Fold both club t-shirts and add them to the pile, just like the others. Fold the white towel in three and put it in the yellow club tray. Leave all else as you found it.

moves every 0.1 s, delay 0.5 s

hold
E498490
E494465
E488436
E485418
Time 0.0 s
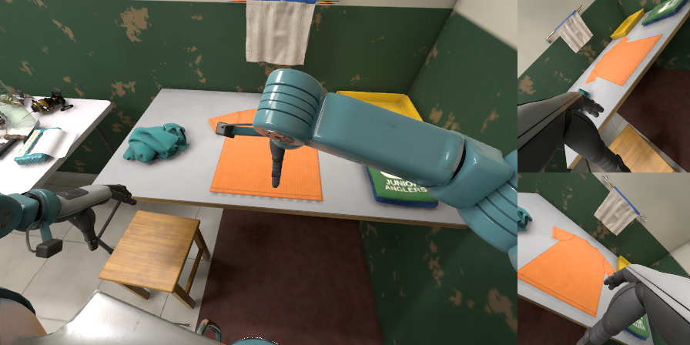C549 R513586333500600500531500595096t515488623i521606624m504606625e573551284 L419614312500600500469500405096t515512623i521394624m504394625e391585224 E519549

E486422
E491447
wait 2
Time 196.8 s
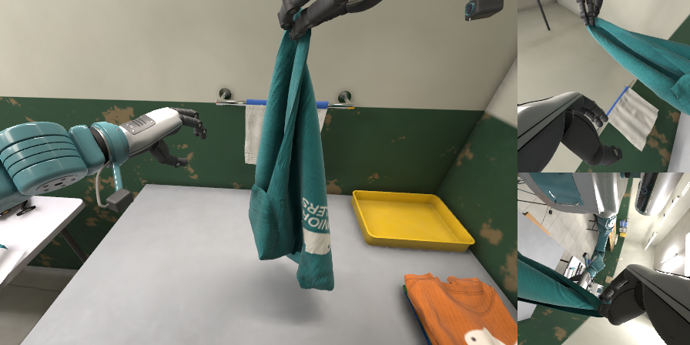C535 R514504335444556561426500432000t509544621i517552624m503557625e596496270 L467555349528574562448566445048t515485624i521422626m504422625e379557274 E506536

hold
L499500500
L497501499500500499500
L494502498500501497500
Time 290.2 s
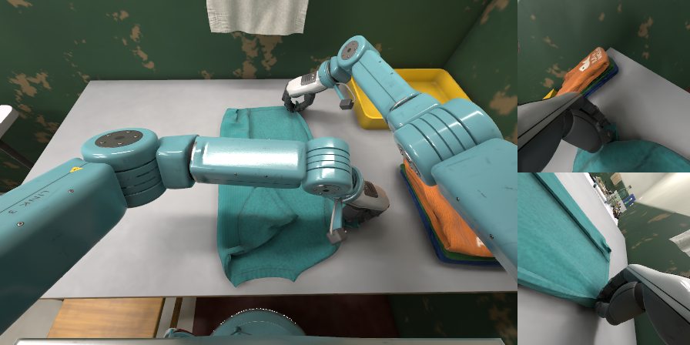C555 R528614385500597525402495520000t516543621i520556624m504554623e563558302 L551614298501600500402501482000t516457622i520442624m504444624e455566298 E500556

R500503499 L500502501
R499502499 L501499501500500500500i501518493
R499499500m501495498 L502495501500501499500
R498496500501500499500i501485494 L503490500m501506498
R496492499 L504485500500502498500
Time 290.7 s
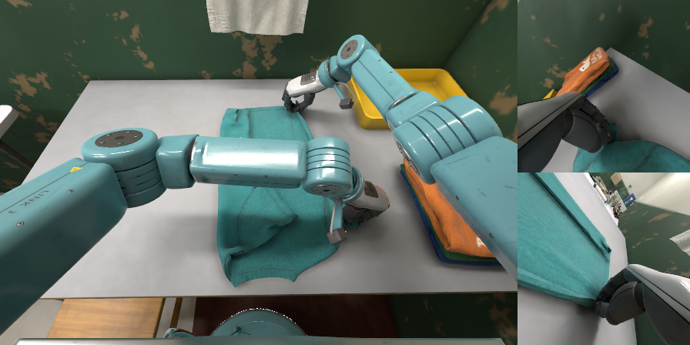C555 R528614385500597525402495520000t516544621i521556624m504554623e562557302 L551614298501600500402501482000t516457622i519443625m504446624e455566297 E500556

R495491499502500500500t501512495i501489496m500497499 L504482499501502497500t501479491
R495491499502500499500t500505498i499494498m500499500 L501480500501502497500i499518492
R494492499502500499500 L498479500500503497500m500505497
R493492499502500499500t500506498i499494498 L494479501500503497500t501479490m500506497e490485507
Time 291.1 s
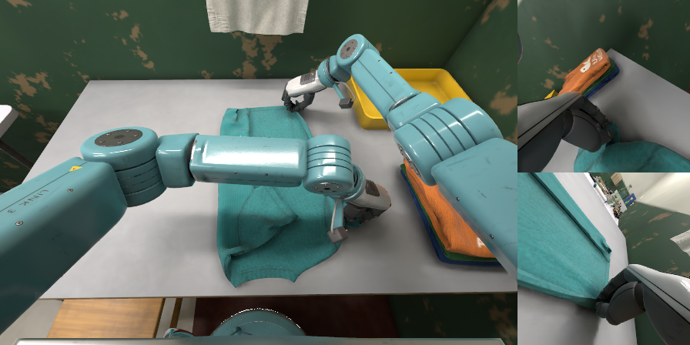C556 R528613384501597524402495520000t516543622i519556624m504553623e563558302 L552612298502600500402502483000t517457622i521443625m504447623e455565297 E500556

R493492499502500499500 L490480501501503497500e485485507
R493493499502500500500 L486480502501503496500e482489506
R493494499502500500500 L484481503500502496500
R494496499502500499500 L483483503500502497500i497519492
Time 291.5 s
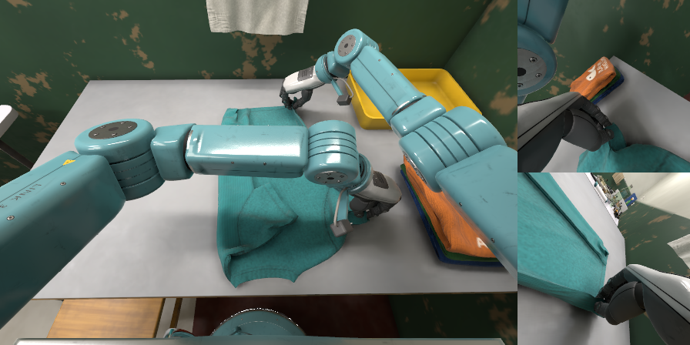C555 R525609384502596527402496520000t517542622i521556624m505554624e566561301 L553604298505600501401505486000t517457623i522443626m505447624e454563298 E500556

R494496499502500499500 L483485502500503497500
R493496499502501499500 L482486502500503497500
R493496499502501499500 L480487502501503497500t502479490
R493496499502500499500 L479488502501503497500
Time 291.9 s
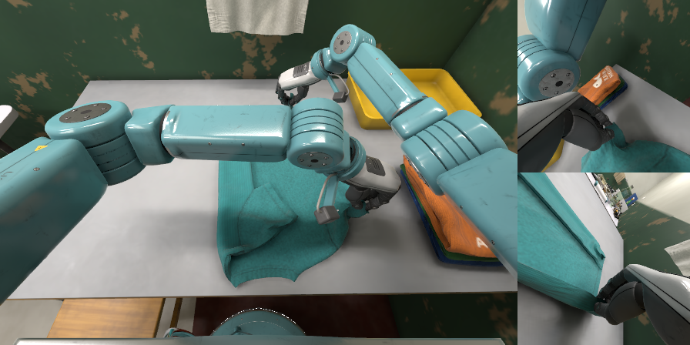C555 R522606384503595530402496520000t516542622i521556625m505554624e567562300 L548595299511599502401511490000t518457623i522443626m505448623e448557301 E500556

R494497499502500499500 L478489502500503497500
R493498499502500499500 L478492502500503497500
R493499499502500499500 L478494502500503496500
R493499499502500499500 L477498501500503496500
